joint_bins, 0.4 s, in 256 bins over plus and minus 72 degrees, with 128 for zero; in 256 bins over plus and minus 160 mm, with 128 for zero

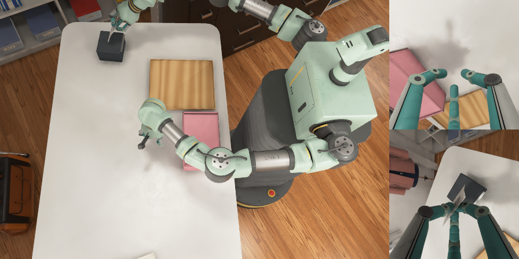R joints 94 37 -107 44 -102 53 2, 778 -437 1056, 61 -7 -79, -78 9 -61, 0, tips 0 -8 145, 7 4 144, -5 4 145. L joints 87 9 -94 58 -122 103 17, 616 52 980, 0 0 -100, 100 -1 0, 32, tips 0 24 147, 21 -12 146, -21 -12 146. Torso joints 436. Base. Camera 566 450 2100, -9 -35 -93, -100 6 8

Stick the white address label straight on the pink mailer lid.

129 129 127 131 126 128 131 0 128 128 128 128 128 128 128 128 128 128 130 128 131 128 128 129 58 128 128 128 128 128 128 128 128 128 128 104 163 127
